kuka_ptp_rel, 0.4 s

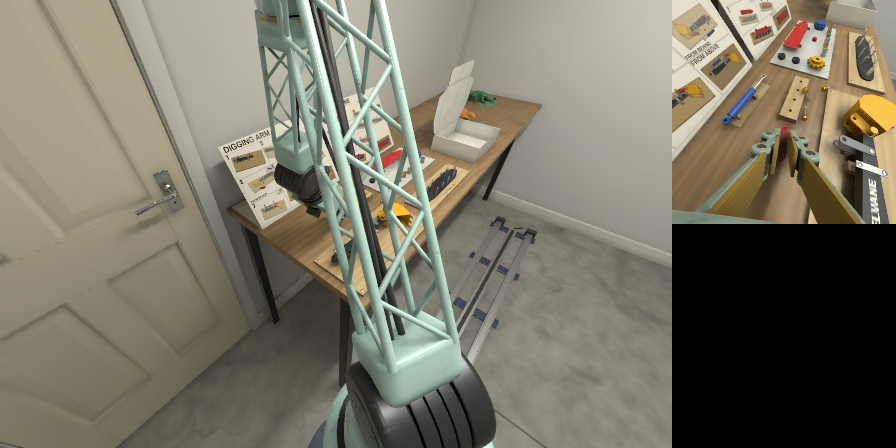R joints 26 33 140 -121 34 -10, 517 -423 40, 13 -60 -79, -98 -21 0, 14. Torso joints 72. Base. Head -49 42. Camera 35 147 659, 49 -56 -67, -75 -66 0

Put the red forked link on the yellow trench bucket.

PTP_REL {A1 -0.03, A2 -0.72, A3 -0.28, A4 2.08, A5 -0.41, A6 -1.59}
GRIP(0.0)
